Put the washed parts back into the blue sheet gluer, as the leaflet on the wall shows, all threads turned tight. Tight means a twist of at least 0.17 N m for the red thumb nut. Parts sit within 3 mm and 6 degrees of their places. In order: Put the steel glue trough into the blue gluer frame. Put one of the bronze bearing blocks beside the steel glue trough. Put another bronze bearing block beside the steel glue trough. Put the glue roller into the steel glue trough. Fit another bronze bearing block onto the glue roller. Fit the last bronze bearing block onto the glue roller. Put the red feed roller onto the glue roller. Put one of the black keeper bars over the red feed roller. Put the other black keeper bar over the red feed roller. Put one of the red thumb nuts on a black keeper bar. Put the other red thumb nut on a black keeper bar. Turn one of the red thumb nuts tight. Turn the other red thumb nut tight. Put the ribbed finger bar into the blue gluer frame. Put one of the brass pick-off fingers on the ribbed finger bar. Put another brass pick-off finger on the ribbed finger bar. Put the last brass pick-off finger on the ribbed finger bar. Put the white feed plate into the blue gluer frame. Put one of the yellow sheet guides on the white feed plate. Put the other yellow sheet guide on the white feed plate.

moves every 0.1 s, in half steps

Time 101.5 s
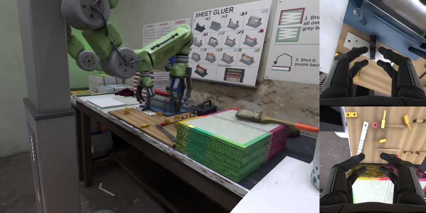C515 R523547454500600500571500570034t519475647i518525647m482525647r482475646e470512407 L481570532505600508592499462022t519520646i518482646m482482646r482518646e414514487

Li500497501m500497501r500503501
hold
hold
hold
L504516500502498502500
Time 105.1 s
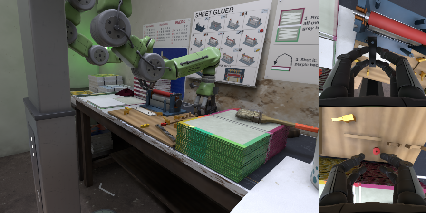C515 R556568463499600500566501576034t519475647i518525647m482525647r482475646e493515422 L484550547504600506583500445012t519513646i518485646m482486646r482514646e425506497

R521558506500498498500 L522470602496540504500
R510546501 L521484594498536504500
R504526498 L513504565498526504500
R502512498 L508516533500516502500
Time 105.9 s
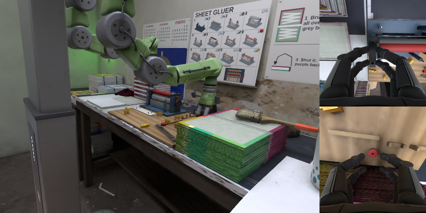C515 R558577464500600500565500576034t519475647i518525647m482525647r482475646e494517422 L488548567501600502565501424012t519513646i518485646m482486646r482514646e435499511

hold
hold
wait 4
L502508502500500498500
L504516502500502498500
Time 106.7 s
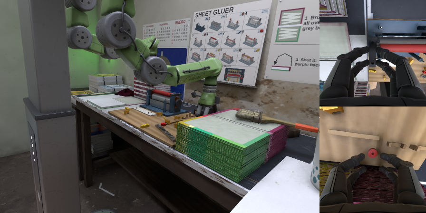C515 R558577464500600500565500576034t519475647i518525647m482525647r482475646e494517422 L488548567502600502565501424012t519513646i518485646m482486646r482514646e435499511

L502522502
L504522500
L502524500
L504524500
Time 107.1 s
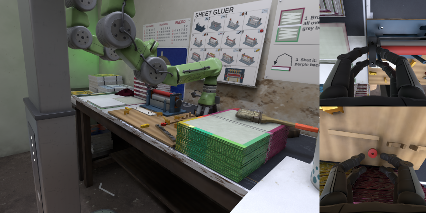C515 R558577464500600500565500576034t519475647i518525647m482525647r482475646e494517422 L488553567502600502565500424012t519513646i518485646m482486646r482514646e435502511

L502516500
Le494488497
Le494486497
hold
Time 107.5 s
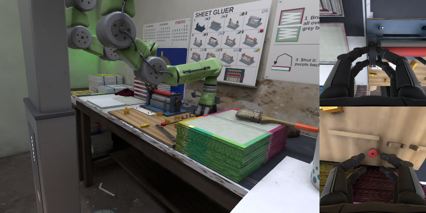C515 R558577464500600500565500576034t519475647i518525647m482525647r482475646e494517422 L488555567502600502565500424012t519513646i518485646m482486646r482514646e434501510

hold
R504514500 L504502500t500489496i500515494m500513495r500487495
R504524500 Lt500496499i500505499m500505499r500495499
R502530500 Lt500501500i500499500m500499500r500501500
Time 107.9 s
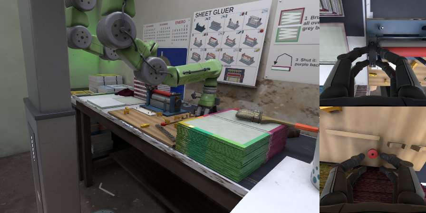C515 R558580464500600500565500576034t519475647i518525647m482525647r482475646e494518422 L488555567502600502565500424013t519514647i518485647m482485646r482515646e435501511

R502526500 Lt500501500i500499500m500499500r500501500
R502518500 Lt500502500i500498500m500498500r500502500
L502502500t500502500i500498500m500498500r500502500
Lt500507500i500495500m500494500r500505500
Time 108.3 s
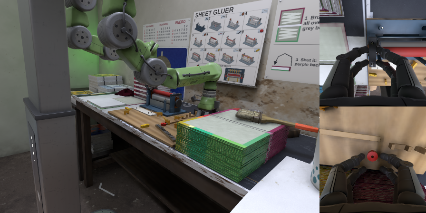C515 R558583464500600500565500576034t519475647i518525647m482525647r482475646e494519422 L488555567502600502565500424018t519515647i518482647m482483646r482517646e435501511

Lt500508500r500505500
Lt500508499m500497500
Lt500507500
Rm500501500 L504502498500500500500
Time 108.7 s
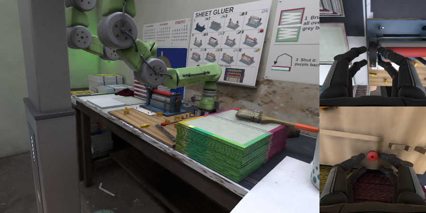C515 R558583464500600500565500576034t519475647i518525647m482525647r482475646e494519422 L488555568502600502565500424027t519521645i518478647m482478646r482522646e434501511

hold
Ri500501500 Lt499506501
Lt499506502
Rt500503500i500497500m500497500r500502500
Rt500509500i500492500m500492500r500508500
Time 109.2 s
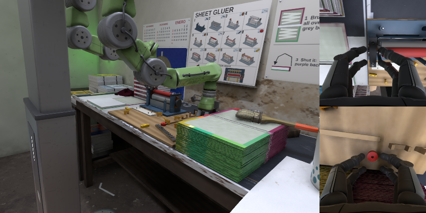C515 R558583464500600500565500576033t519475647i518525646m482525646r482475646e494519422 L488555568503600503565500424028t518522645i518478647m482478646r482522646e434501510

Rt500512500i500488500m500488500r500511500
Rt500508500i500492500m500492500r500508500 Lt500505502
Rt500504498i500493498m500494498r500505498
Rt500508496i500486494m500490495r500510495 Lt500505502
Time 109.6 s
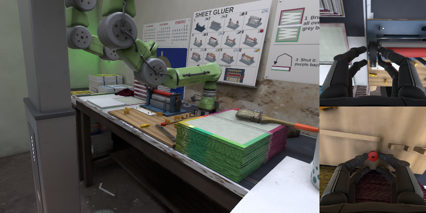C515 R558582464500600500565500576020t519483647i518519647m482515646r482485646e494519422 L488555568503600503565500424028t518522646i518478647m482478646r482522646e434501510

Rt500513493i500479490m500484492r500516492 Lt500506502
Rt500513494i500480491r500513494
Rt500514494i500480492r500509496 Lt500506502
R504502500r500507498
hold
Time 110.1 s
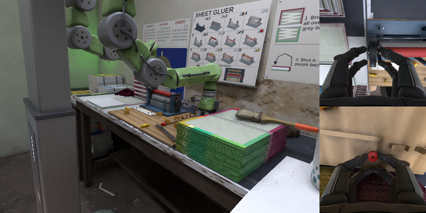C515 R558583464500600500565500576017t519484646i518517646m482506642r482494642e494519422 L488554568503600503565500424028t518522647i518478647m482478646r482522646e434501510

hold
R504482500 L504480498t500510502i500497500m500497501r500503501
R502462500 L503458494t500511502r500503501
R502438500 L507456477498496502500t500508501r500503500
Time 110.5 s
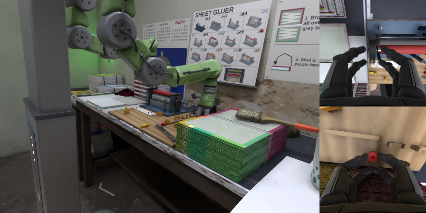C515 R558578464500600500565500576017t519484646i518517646m482506642r482494642e494518422 L488549567503600502565500424039t518531648i518475647m482476647r482524647e435499510

R500424498 L513472450496492504500t500497499m500498500
R502414500 L521494417493488509500t500494499
R502416500 L526512390489484511500t500494499
R508426495500506502500 L530528376487480511500t500497499
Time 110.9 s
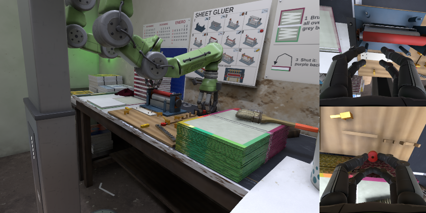C515 R558560463500600500565500576017t519484646i518517646m482506642r482494642e495513423 L492548549497600497572500431035t518526647i518475647m482475647r482525647e435498505

R514440484500512502500 L530536376487480511500
R530456464500530502500 L530540374485480512500
R544466445498548500500 L530540376485482512500
R552472428498560500500 L530540376485482510500
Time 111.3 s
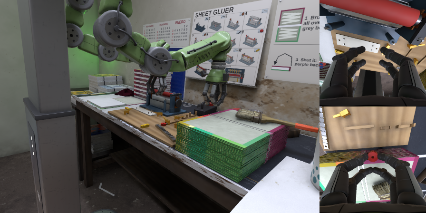C515 R564551455500600500582500557017t519484646i518517646m482506642r482494642e498509422 L497556523490599488581501441034t518525647i518475647m482475647r482525647e435502498

R551470418500566500500 L530540374485480508500
R546468410500568500500 L530540374485480508500
R540468407500566500500 L528540374485480508500
R532476426498552500500 L528540376485480508500
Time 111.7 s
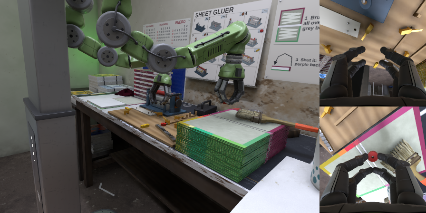C515 R572544437500600501599499514017t519484646i518517646m482506642r482494642e502507418 L502564497487596477588501453034t518525647i518475647m482475647r482525647e437508492

R525484451498536500500 L529540378483480506500
R515494476498518500500 L529540382483482506500
L526538392484482504500
L520538425490488501500
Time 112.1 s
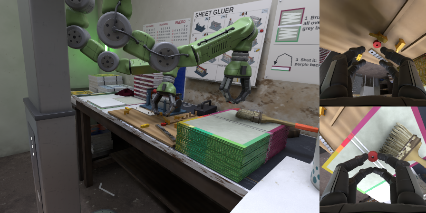C515 R575542432500600500600500503017t519484646i518517646m482506642r482494642e504506416 L507571473486593465593501464034t518525647i518475647m482475647r482525647e440514488

L513538458494492501500
L508528485
hold
L504502502498500498500
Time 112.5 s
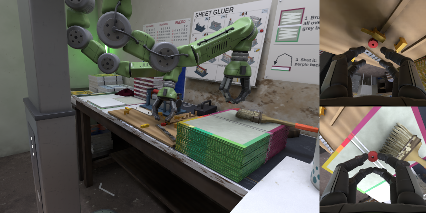C515 R575542432501600500600499503017t519484646i518517646m482506642r482494642e504506416 L508576470486592464594501466034t518525647i518475647m482475647r482525647e441516487

hold
hold
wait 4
R504504502
hold
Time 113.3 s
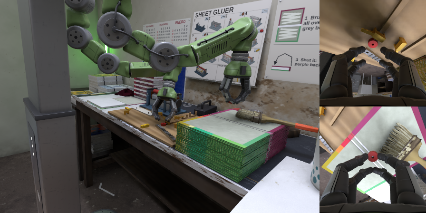C515 R575543433500600500600500503017t519484646i518517646m482506642r482494642e504506416 L508576470487592463594500466034t518525647i518475647m482475647r482525647e441516487

hold
hold
L502514498
L502526498
L502530500
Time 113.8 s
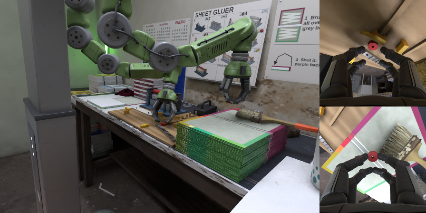C515 R575543433500600500600500503017t519484646i518517646m482506642r482494642e504506416 L508579470487592463594500466034t518525647i518475647m482475647r482525647e441516487

L502524500
L502516500
hold
hold
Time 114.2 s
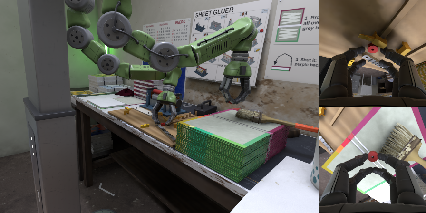C515 R575543433501600500600499503017t519484646i518517646m482506642r482494642e504506416 L508581470487592463594500466034t518525647i518475647m482475647r482525647e441517487

hold
L502506500500500500500t500497500i500503500m500503500r500497500
Lt500492500i500508500m500509500r500492500
Lt500488500i500512500m500512500r500488500
Lm500508500
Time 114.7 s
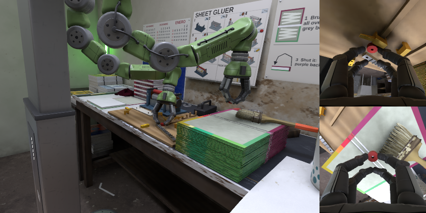C515 R575543433501600500600499503017t519484646i518517646m482506642r482494642e505506417 L508580470487592464594500466024t518516647i518476648m482483647r482517647e441517487

Li500513500m500506500r500495500
Lt500499500i500504499m500501500r500499500
Lt500495498i500511496m500508497r500493497
Lt500489495i500519492m500515493r500486494
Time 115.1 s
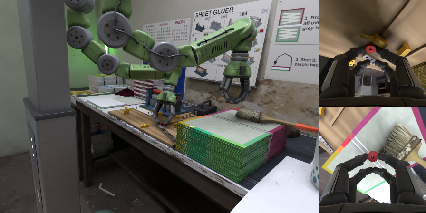C515 R575543433500600500600500503017t519484646i518517646m482506642r482494642e505506417 L508581470486592464594501466020t518513647i518477647m482489646r482511645e441517487

L504508500t500486494i500525491m500519491r500482492
Lm500513493
Lm500511495
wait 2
L504496500500500500500
